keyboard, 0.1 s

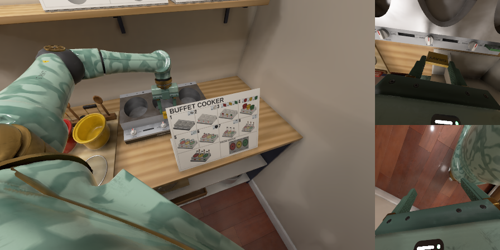R 302 904 -200, -13 97 -22, -87 0 49, 110. L -94 445 467, 4 98 -20, 98 0 20, 55. Base. Head 30 50. Camera 1461, 0 77 64, 100 0 0

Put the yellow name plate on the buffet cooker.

L> x10 B 3 -1 -0.3
